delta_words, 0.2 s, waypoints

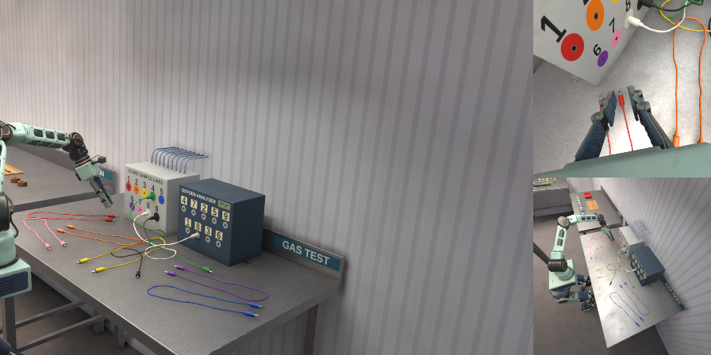R -615 648 1949, 50 86 2, 7 -1 -100, 26. Base. Camera 741, 2 24 97, 100 -8 0

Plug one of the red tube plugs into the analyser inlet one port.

R left 12 down 24 away 9 tipaway 0 B500500500
